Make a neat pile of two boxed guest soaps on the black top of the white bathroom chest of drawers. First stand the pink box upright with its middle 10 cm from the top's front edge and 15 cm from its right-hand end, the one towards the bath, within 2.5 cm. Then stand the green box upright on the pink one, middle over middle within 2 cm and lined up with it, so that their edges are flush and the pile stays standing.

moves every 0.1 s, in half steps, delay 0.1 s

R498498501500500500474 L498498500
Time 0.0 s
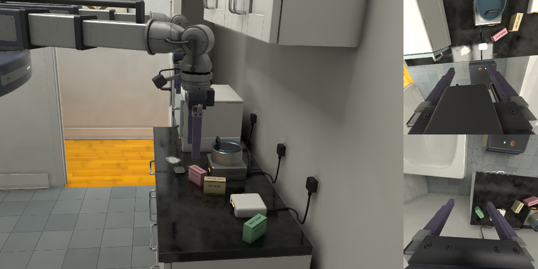C520 R499581450500600500487500599080e475518457 L481581599500600500513500401080e456518595

R498498518500504500500 L494498501
R499498545500512500500 L486498499
R500498578500522500500 L476498498
R498498602500528500500 L467498498
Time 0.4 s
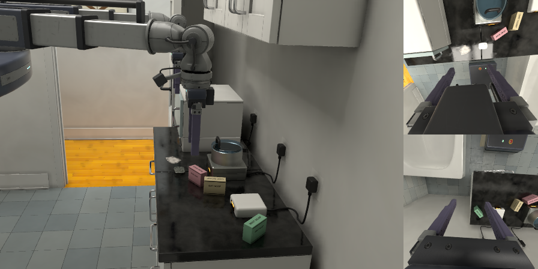C520 R499581455500600500491500600065e475518460 L480581599500600500513500401080e455518595

R498498619500532500500 L464498497
R499498625500534500500 L462498497
R499498625500536500500 L460498494
R499498623500536500500 L460498494
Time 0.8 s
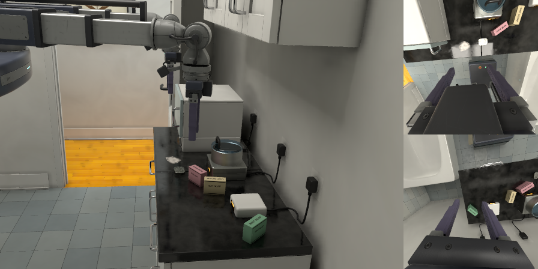C520 R499581477500600499513501599054e474518478 L473581598500600500513500401080e449518595

R499498623502534499500 L462498495
R499498623502534499500 L462498497
R497498625502534500500 L462498497
R497498623500534500500 L462498495
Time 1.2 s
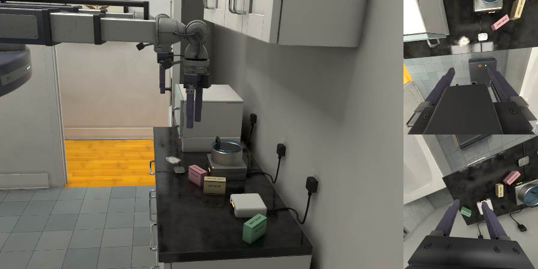C520 R499581501500600500535500594054e474518498 L466581597500600500513500401080e442518593

R499498623500534500500 L462498495
R499498623500534500500 L462498495
R499498623502534500500 L462498495
R499498623502534500500 L462498495
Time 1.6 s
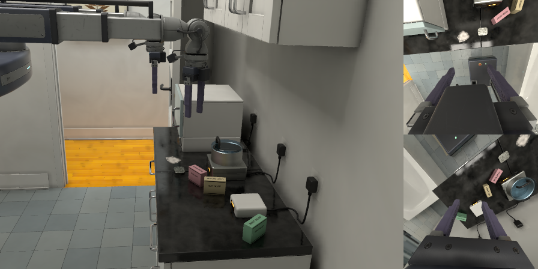C520 R498581527500600499557501582054e474518523 L458581596500600500513500401080e433518592

R499498621502536499500 L462498495
R499498621500536498500 L462498495
R498498609500530500500 L466498496
R498498586502524500500 L472498497
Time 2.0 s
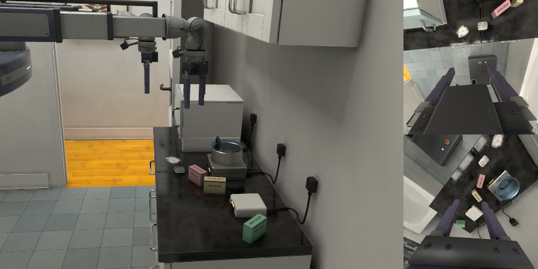C520 R498581548500600499573500569054e474518538 L452581595500600500513500401080e428518592

R499498553502516500500 L482498498
R498498524
hold
hold
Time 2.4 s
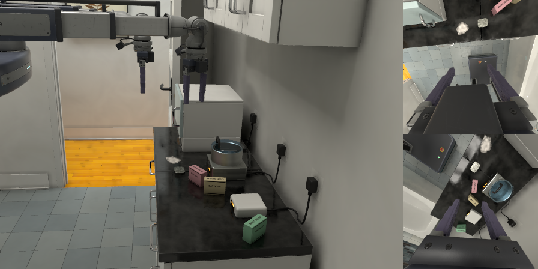C520 R498581557500600500579500561054e475518548 L449581595500600500513500401080e424518591

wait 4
L499498498
hold
hold
hold
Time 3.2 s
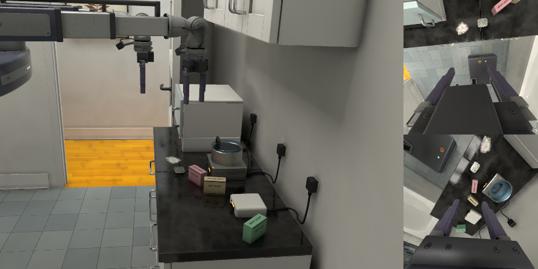C520 R498581557500600500579500562054e475518548 L449581594500600500513500401080e424518591

hold
R500504498 L498504500
R500514498e500516500 L498514500e500516500
R499526498e500528500 L500526500e500528500
R498536500e498538500 L500536500e500538500
R498546500e500544500 L500546500e500544500
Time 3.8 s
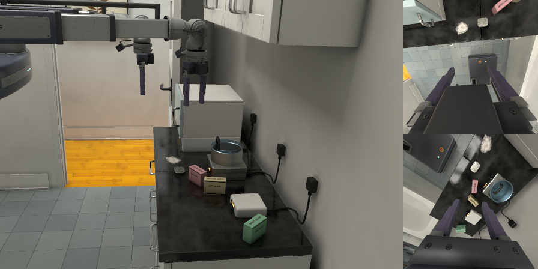C520 R498583557500600500579500562054e475521548 L449583594500600500513500401080e424521591

R500556500e500550500 L498556500e500550500
R500562500e500550500 L498562500e500550500
R500562500e500550500 L498562500e500550500
R498562500e500550500 L500562500e500550500
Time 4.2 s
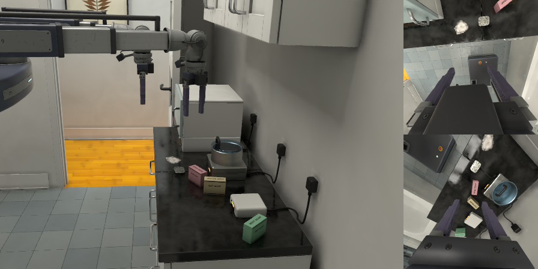C520 R498593557500600500579500562054e475530548 L449593595500600500513500401080e424530591

R498560500e500550500 L500560500e500550500
R498564500e500550500 L500564500e500550500
R500562500e500550500 L498562500e500550500
R500562500e500550500 L498562500e500550500
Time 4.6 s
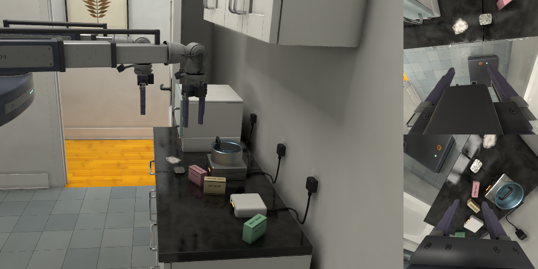C520 R498603557500600500579500562054e475540548 L449603595500600500513500401080e424540591

R500562500e500550500 L499562498e500550500
R498562500e500550500 L500562498e500550500
R498560500e500550500 L500560498e500550500
R498562500e500550500 L500562500e500550500
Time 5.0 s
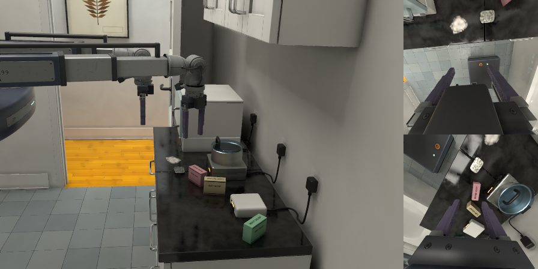C520 R498613557500600500579500562054e475550548 L449613594500600500513500401080e424550591

R500560500e500550500 L498560500e500550500
R500562498e500550500 L498562500e500550500
R500562498e500550500 L500562500e500550500
R499562498e500550500 L500564500e500550500
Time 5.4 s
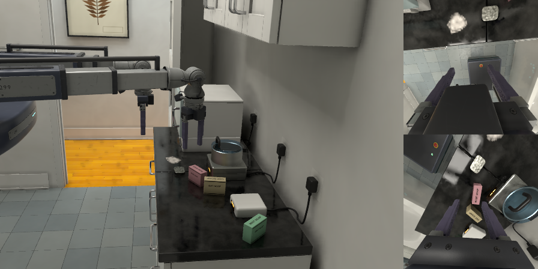C520 R498623557500600500579500562054e475560548 L449623594500600500513500401080e424560591

R498560500e500550500 L500560500e500550500
R500560500e500550500 L498560500e500550500
R500556500e500550500 L498556500e500550500
R500548500e500550500 L500548500e500550500
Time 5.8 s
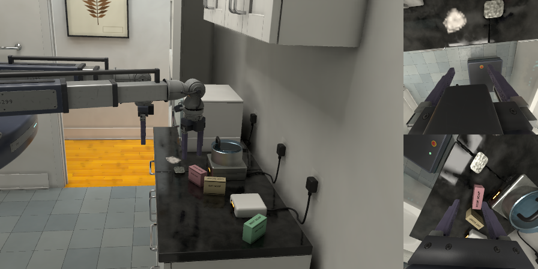C520 R498633557500600500579500562054e475570548 L449633595500600500513500401080e424570591

R498534500e500536500 L500534500e500536500
R498518500e500520500 L500518500e500520500
hold
hold
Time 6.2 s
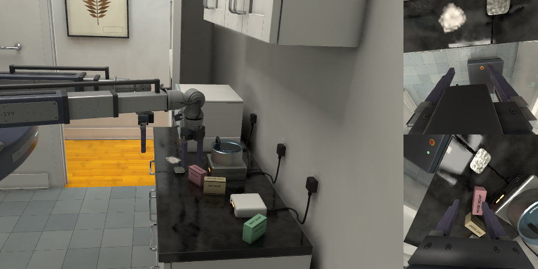C520 R498640557500600500579500562054e475577548 L449640595500600500513500401080e424577591

hold
R511498505
R525498508
R532498512
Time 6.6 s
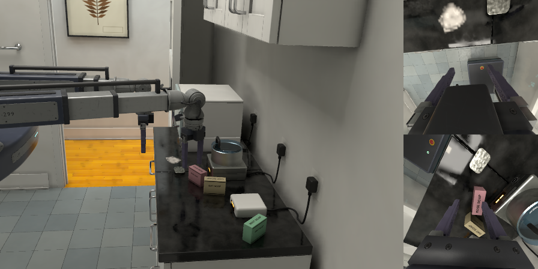C520 R499640558500600500579500562054e475577548 L449640595500600500513500401080e424577591

R530498511
R519498507
hold
R500498500
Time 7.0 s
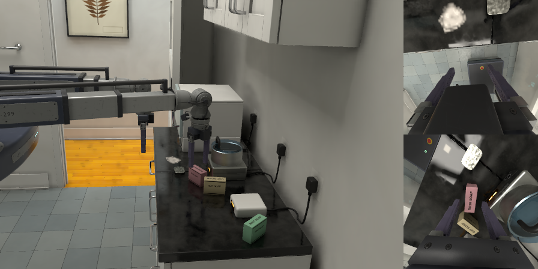C520 R504640560500600500579500562054e481577550 L449640595500600500513500401080e424577591

hold
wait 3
R500508500e500510500 L499508498e500510500
R500524500e500526500 L498524500e500526500
R500544500e500542500 L498544500e500542500
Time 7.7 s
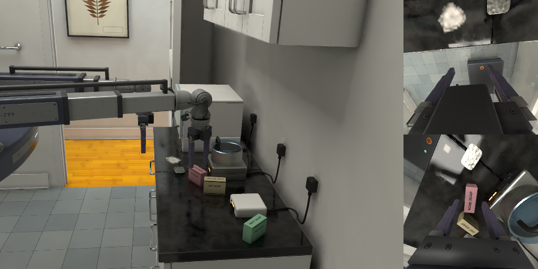C520 R504641560500600500579500562054e481578550 L449641594500600500513500401080e424578591

R499554498e500550500 L500554500e500550500
R499556498e498552500 L500556500e500552500
R499550498e500552500 L500550500e500552500
R500536500e500538500 L500536500e500538500
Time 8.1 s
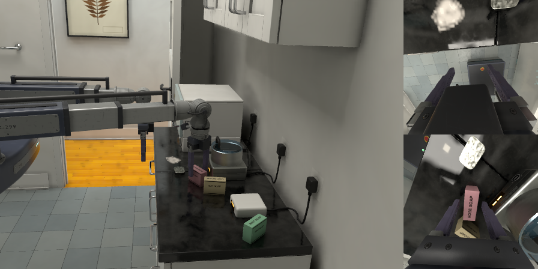C520 R504650559500600500579500562054e481586550 L449650595500600500513500401080e424586591

hold
hold
hold
R498498500500500500469 L499498498
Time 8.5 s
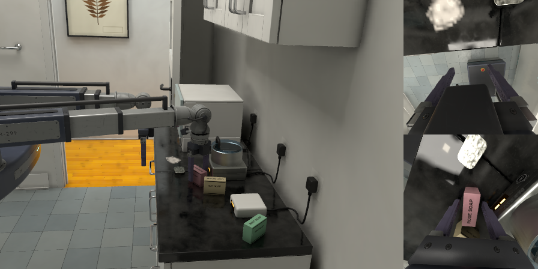C520 R504654559500600500579500562054e481591550 L449654595500600500513500401080e424591591

hold
hold
hold
hold
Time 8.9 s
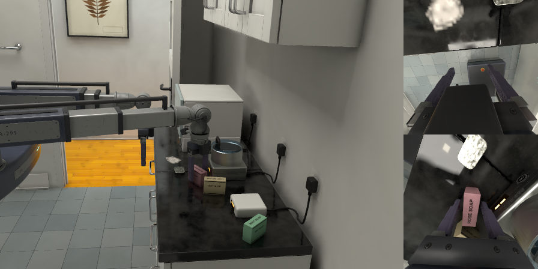C520 R504654559500600500579500562045e481591550 L449654594500600500513500401080e424591591

hold
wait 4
R500496500500500500490 L500496500
R500484500e500486500 L500484500e500486500
R500466500e500468500 L500468500e500468500
